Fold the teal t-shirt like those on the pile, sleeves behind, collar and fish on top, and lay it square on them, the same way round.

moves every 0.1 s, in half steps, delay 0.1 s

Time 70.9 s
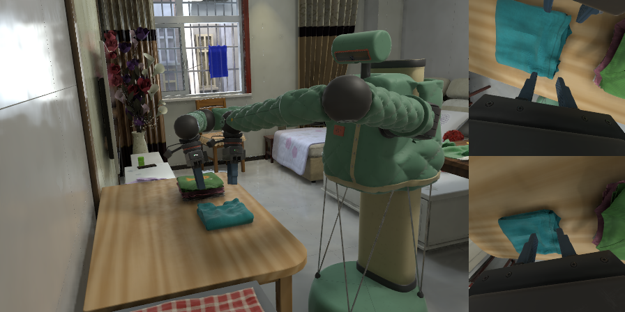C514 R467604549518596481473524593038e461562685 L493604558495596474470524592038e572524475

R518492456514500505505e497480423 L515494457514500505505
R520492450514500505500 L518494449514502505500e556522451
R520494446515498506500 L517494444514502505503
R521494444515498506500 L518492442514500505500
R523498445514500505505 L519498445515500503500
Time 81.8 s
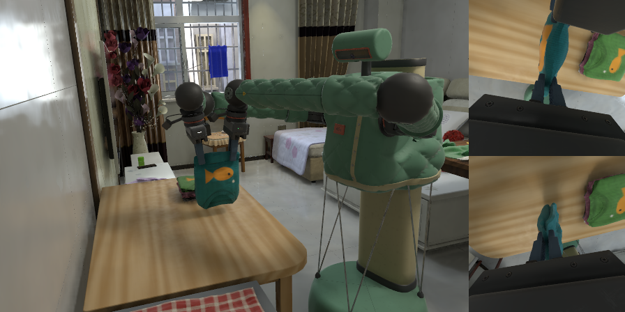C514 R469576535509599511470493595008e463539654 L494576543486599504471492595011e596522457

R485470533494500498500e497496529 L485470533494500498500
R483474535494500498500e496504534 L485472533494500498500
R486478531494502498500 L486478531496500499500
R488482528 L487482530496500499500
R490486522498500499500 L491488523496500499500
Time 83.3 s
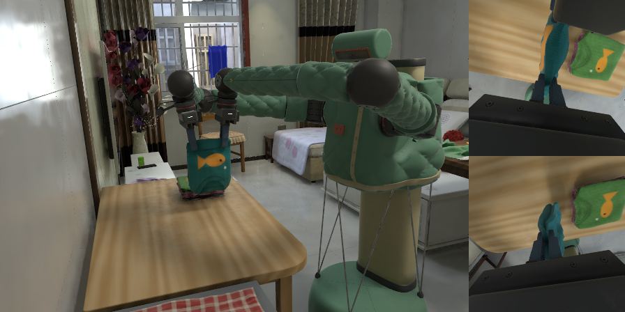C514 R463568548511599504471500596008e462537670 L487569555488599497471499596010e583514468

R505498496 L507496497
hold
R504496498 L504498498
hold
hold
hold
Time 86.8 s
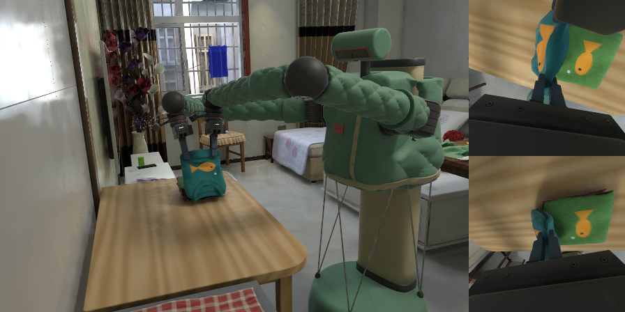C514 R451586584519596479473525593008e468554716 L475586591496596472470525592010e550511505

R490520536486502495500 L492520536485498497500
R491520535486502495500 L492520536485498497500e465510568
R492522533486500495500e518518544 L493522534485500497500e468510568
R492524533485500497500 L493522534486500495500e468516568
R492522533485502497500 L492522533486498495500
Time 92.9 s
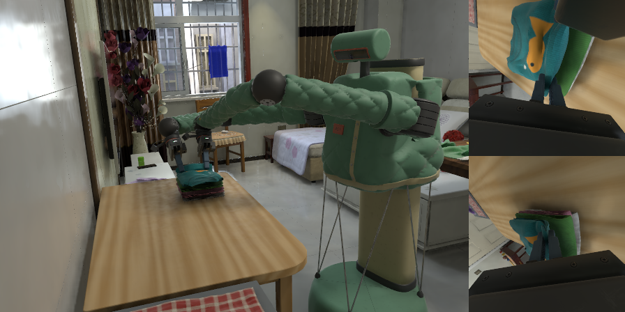C514 R441606610529577443481563575008e486567752 L465606617508577436473563573010e531519555

hold
R503498499500500500520 L503496499500500500518
hold
R502496501 L503498499
hold
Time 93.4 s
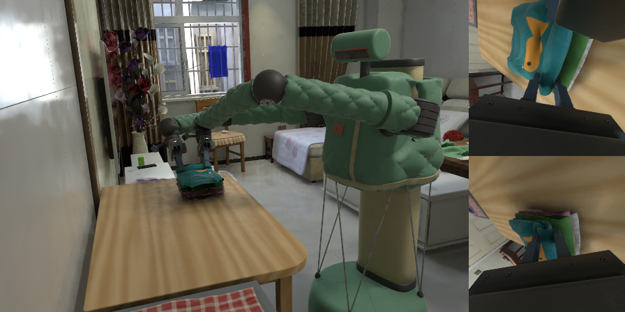C514 R441606610529577443481563575028e486567752 L465606618508577436473563573028e531519555

hold
R502496501 L503496502
R502496504 L501496506
R500496510 L499496512502500501500
R497496515502500501503 L499496516502500501503
R495494521504500501500 L498494520503500499500
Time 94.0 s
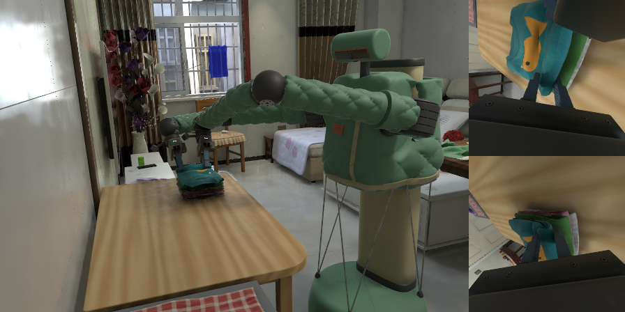C514 R441606611529577443481563575028e486566752 L465606619508577437473563573028e531520556

R495492525504500501504 L495494525504500501500e491532520
R494490530506500502500e503492507 L494492527506500502500e490534518
R494490530508500503500e502490504 L494490530508502503503
R495486525509498504500 L495486525509502504500
R497486522509498504505 L496484524509500504503
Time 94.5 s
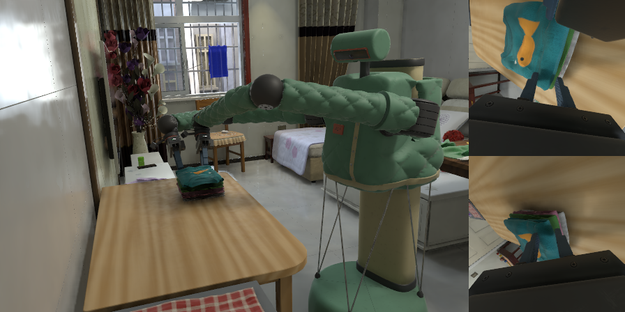C514 R439604618528580447480559578032e488564755 L463605625507580440473559576034e529523559

R496484517509500504500 L496484517509500504500
R498482513511500502500 L498482513512500503500
R498478511512500503500 L499480509512502503500
R499476509512500503505 L500478507512502503505
R502476508512498503500 L502476508509500504500
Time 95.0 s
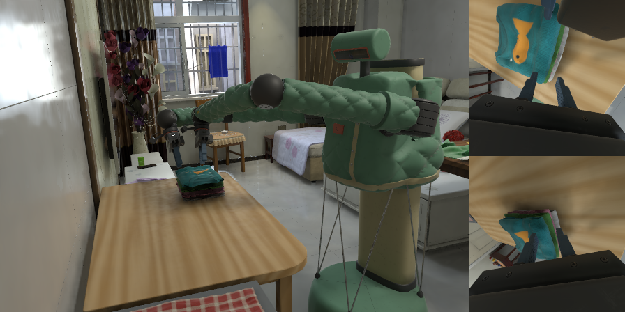C514 R437601622526585454478551583037e488562755 L461601630504585448472551581037e530522557

R501476506511498505500 L502474508511500505500
R502474504509500504500 L501476506511500502500
R502476501509500504500 L502478501509500501500
R502482501 L502482501506500502500
R502486501504498501503 L502486501503502502503
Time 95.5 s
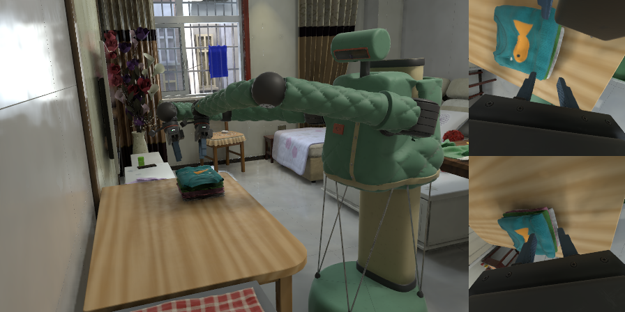C514 R437596624523590463476542587042e486560753 L461596632502590456471543586042e531521553

R502490501 L503492499502500501500
L503496499502500501500
hold
hold
hold
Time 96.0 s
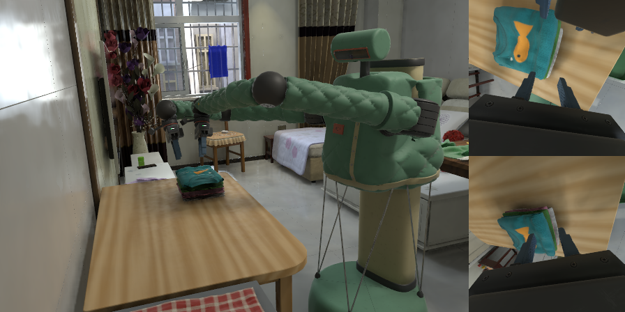C514 R436594624523591465475541588045e486560752 L461594632500591458471541587045e531521552

hold
R503494499e496512495 L504492498
R502492501502500501500e496514495 L505484496503500499503
R502490501 L507474493504500501500
R502484501503500502505 L508464491507500500507
R502480504505500503500 L513456487509500501500
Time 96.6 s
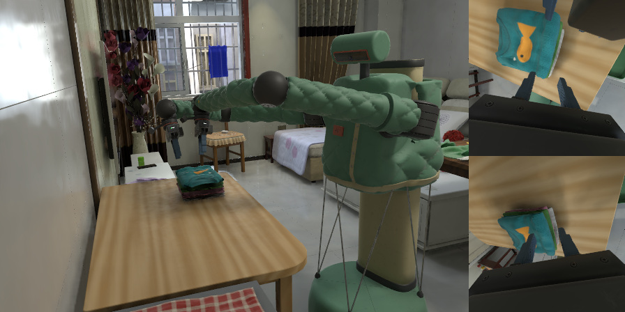C514 R436593624523591465475540588045e485561752 L461591631500591460471539587052e532520550

R501476506505500503509 L515446481512500501506
R501474506505500503500 L518440474514500500500
R500472507507500505505 L522440469516500501506e515488450
R498470506509500504500 L525448464514500500500e517490446
R500470507509500504504 L527452458514500500507e520494443
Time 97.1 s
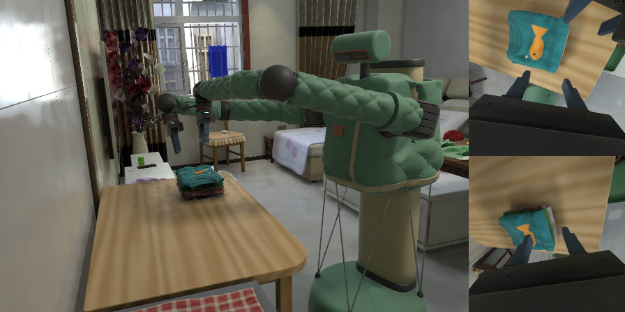C514 R436588626520593470474534590059e485559751 L465578625499596471471528591064e536516538

R500470507507500505500 L528460449512500501500
R500472507507500505505 L531460441512500501506
R499472504508500503500 L533464435510500500500
R501472506509500504505 L531468429510500500507
R501472506508500506500 L531472427510500500500
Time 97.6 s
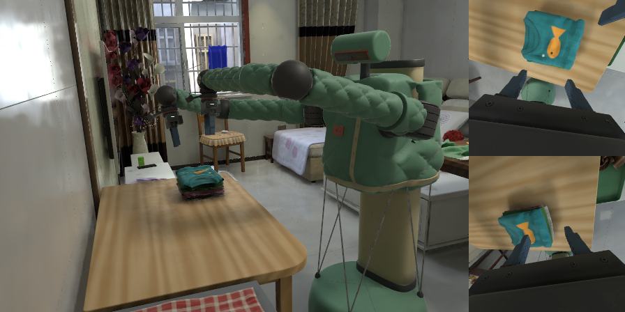C514 R435581628517596477473527592073e483557749 L472568610499598481471518594084e544513518

R500474507508500506506 L533476423511500498506e537512426
R501476506508500506500 L534480426511500498500e538514427
R501474506508500506506 L531486427510500500504e539518430
R501474506508500506500 L529490430507500500500e536520437
R499476504510500507506 L529492430506498499504e538518441
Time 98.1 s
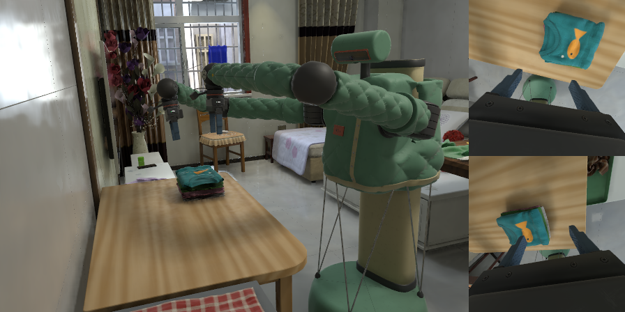C514 R435575629512598484472519594085e482554747 L480564591499600490471509595094e555515497

R501476506510500507500 L530492428506498499500
R502476504507500507506 L530494428506500499504
R501478506507500507500 L529494430
R501478506510500507505 L528496427504500501503
R501478506510500507500 L527496426506500499500
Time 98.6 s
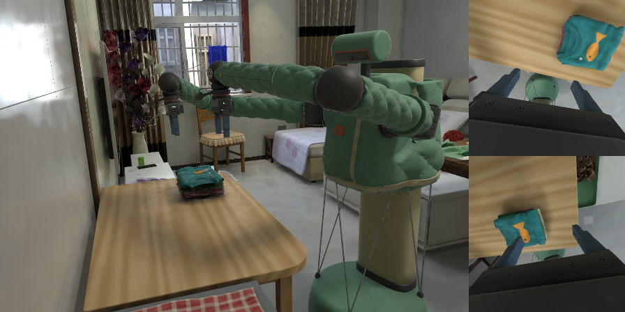C514 R434570631506599491471510595102e481552746 L487563573499600495471505596105e567518481

R501478503508500506505 L527496426506500499503e544518453
R502482504507500505500 L524494437
R502484504507500505500 L521494444503500499500
R503486502505500503500 L516496455503500499500
R502488501505500503503 L512498465
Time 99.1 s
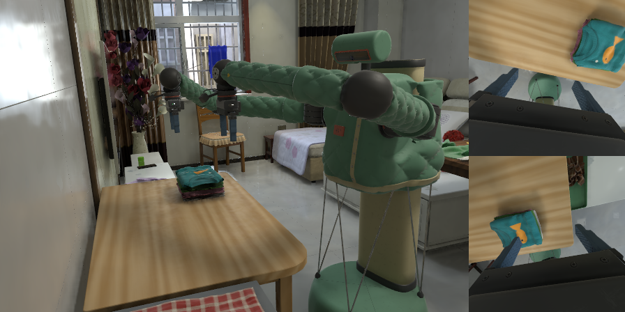C514 R434566632501600498471502596107e480550743 L492562555500600499471501596108e582522467

L509498477
R503494499 L507498486
L505496493
L504496498502500501500
hold
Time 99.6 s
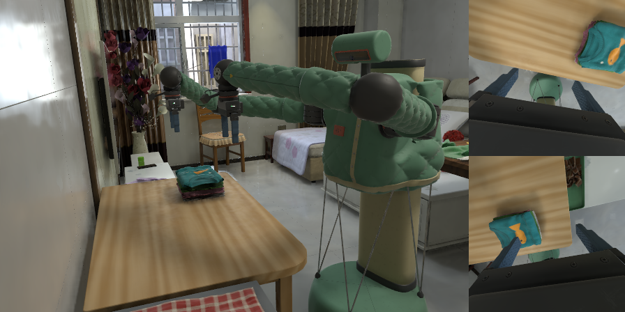C514 R434565632500600500471500596110e480549743 L493562551500600499471501596108e584523465

hold
hold
hold
hold
hold
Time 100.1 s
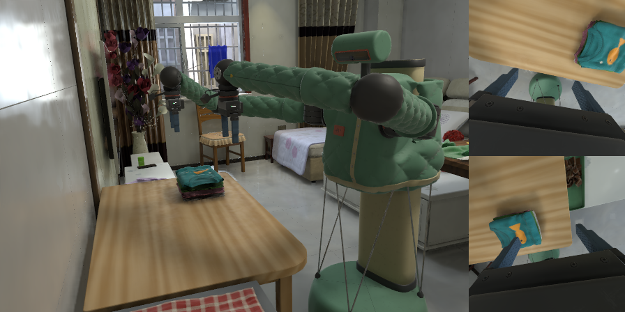C514 R434565632500600500471500596110e480549743 L493562551499600500471500596108e584523465

hold
hold
hold
hold
hold
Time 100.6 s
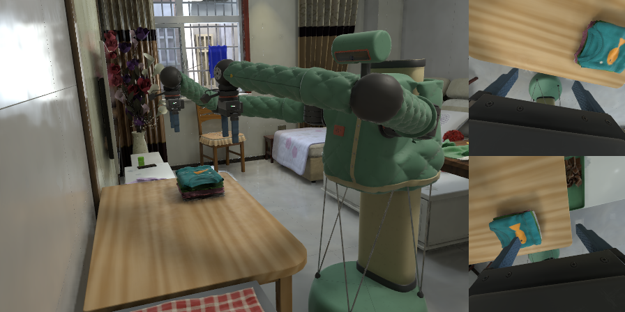C514 R434565632500600500471500596110e480549743 L493562551499600500471500596108e584523465

done
